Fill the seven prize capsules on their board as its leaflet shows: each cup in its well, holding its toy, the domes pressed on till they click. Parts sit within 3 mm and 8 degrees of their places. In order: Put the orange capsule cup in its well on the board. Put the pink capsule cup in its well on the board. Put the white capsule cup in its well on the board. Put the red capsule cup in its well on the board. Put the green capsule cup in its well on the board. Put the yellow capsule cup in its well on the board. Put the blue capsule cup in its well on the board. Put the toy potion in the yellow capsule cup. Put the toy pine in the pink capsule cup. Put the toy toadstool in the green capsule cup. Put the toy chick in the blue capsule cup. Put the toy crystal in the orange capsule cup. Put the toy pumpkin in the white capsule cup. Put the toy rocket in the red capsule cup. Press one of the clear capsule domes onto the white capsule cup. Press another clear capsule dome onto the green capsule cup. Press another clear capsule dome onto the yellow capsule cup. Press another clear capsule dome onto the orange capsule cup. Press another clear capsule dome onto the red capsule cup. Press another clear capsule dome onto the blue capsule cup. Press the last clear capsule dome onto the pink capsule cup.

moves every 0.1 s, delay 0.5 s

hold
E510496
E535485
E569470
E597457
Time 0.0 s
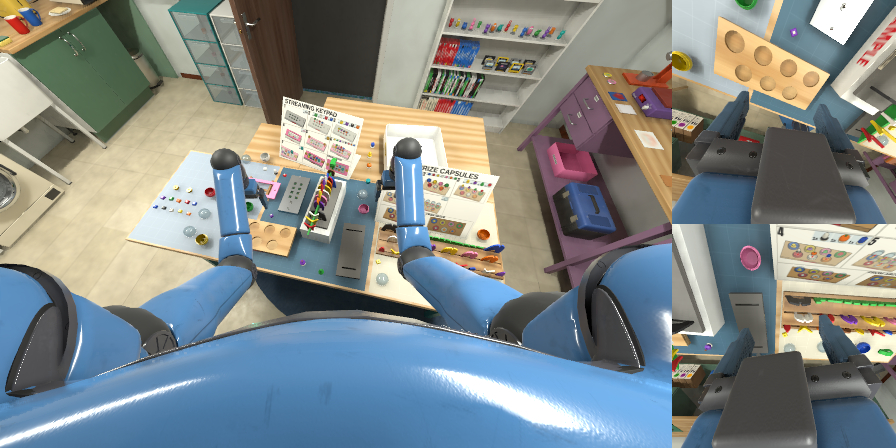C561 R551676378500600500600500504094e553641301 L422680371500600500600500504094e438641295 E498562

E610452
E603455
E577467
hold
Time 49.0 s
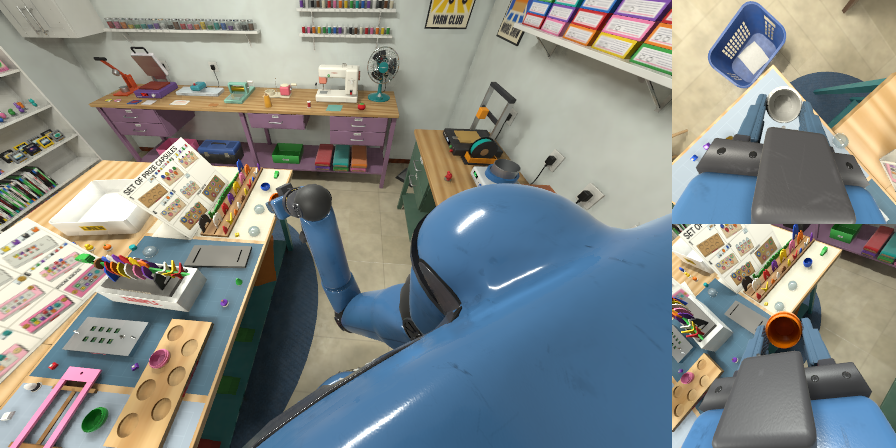C548 R459612376448558562577500564049e512649310 L274649163460588474446500584048e375610195 E460549

B501498513
hold
hold
hold
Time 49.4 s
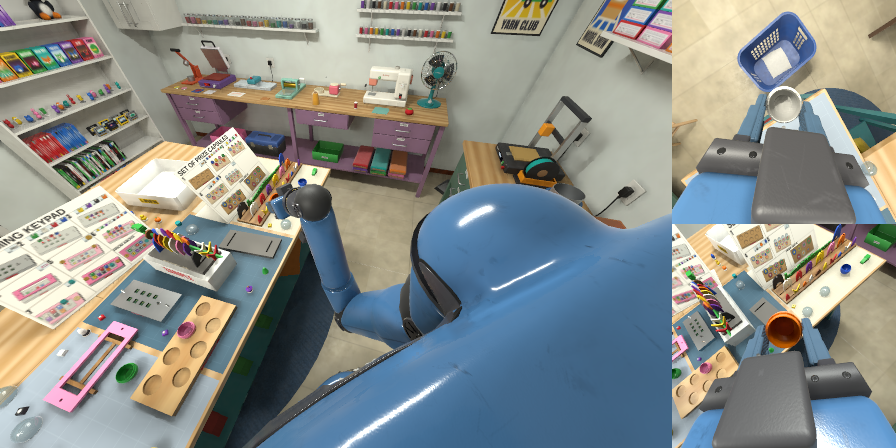C548 R459612376448558562577500564049e512649310 L274650163460588474446500584048e375611195 E460549

hold
hold
L505501512500502500500
L511503525500505500500
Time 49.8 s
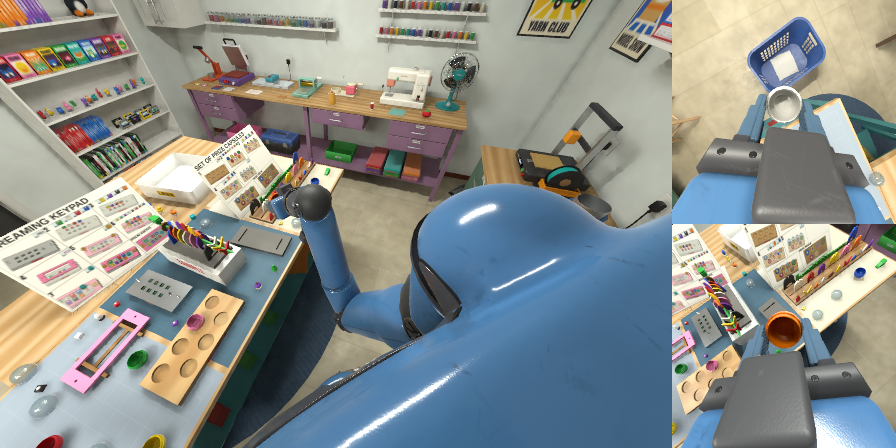C548 R459612376448558562577500564049e512649310 L274650163460588474446500584048e375611195 E460549

L515506536500507500500
L518506542500508500500
L519506547500509500500
L520507549500510500500
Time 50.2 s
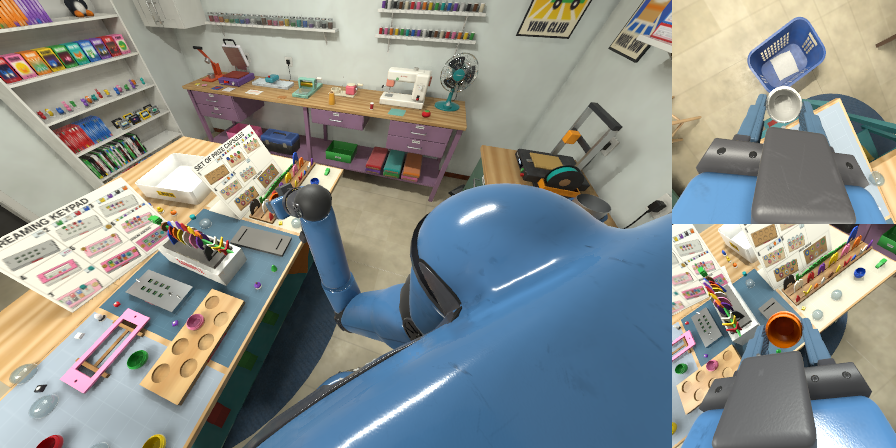C548 R459612376448558562576500564049e512649310 L274650163460588474446500584048e375611195 E460549

L520508549500510499500
L520508548500510499500
L520507549500511500500
L521507549501511500500
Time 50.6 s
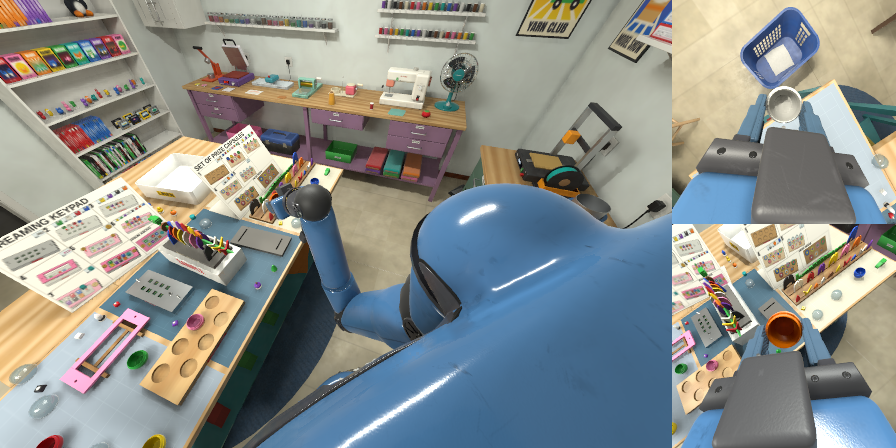C548 R459612376448558562577500564049e512649310 L280652178457588478455500589048e381622202 E460549

L521507549501511499500
L520507549500512499500
L520508549500512500500
L521508549500512500500
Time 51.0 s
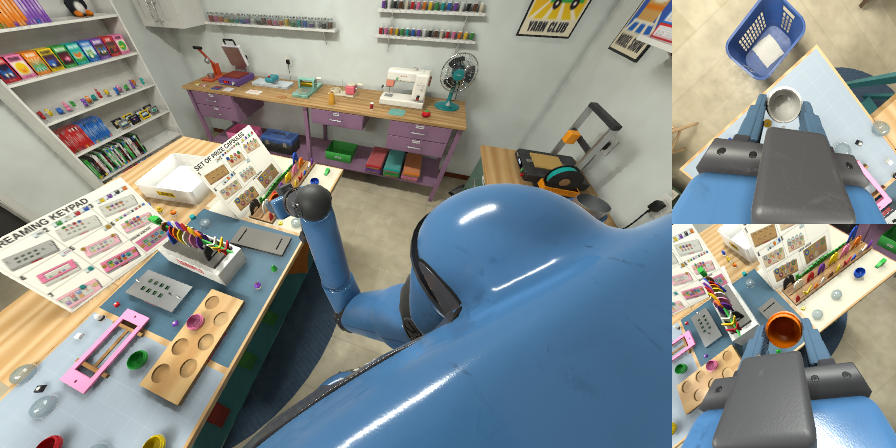C548 R459612376448558562577500564049e512649310 L289655199455588485468500595048e390632210 E460549

L521507549500512500500
L521507549501512500500
L522507548501512499500
L525507546500513499500
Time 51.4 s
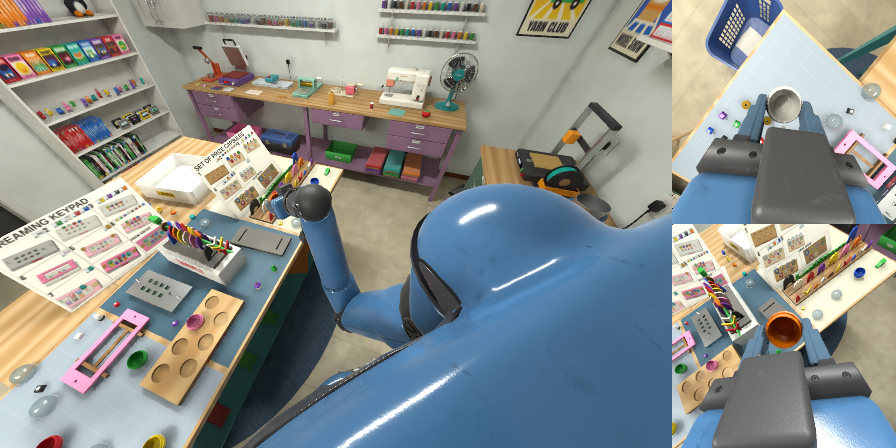C548 R459612376448558562577500564049e512649310 L298658221453588493486500599048e398638217 E460549

L529508544500513500500
L532508542500513500500
L536508538501512500500
L540509534501512500500
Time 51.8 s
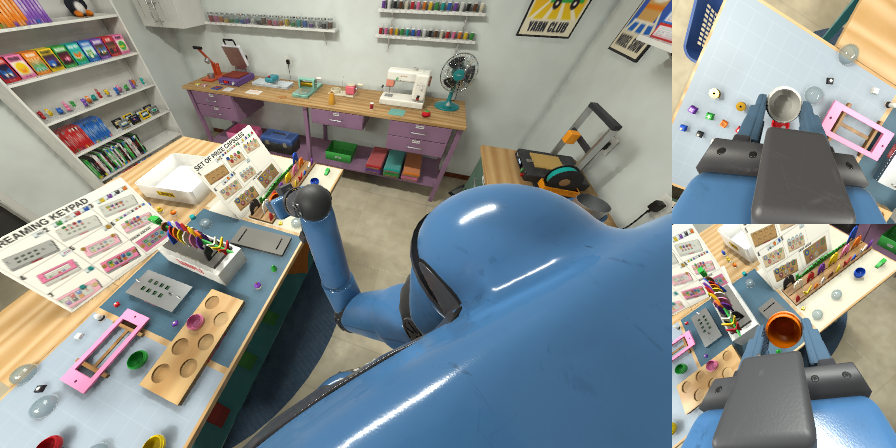C548 R459612376448558562577500564049e512649310 L307661243452588502504500600048e406643224 E460549

L543509529500512500500
L546509525500512500500
L547509523500512500500
L548509522500513499500
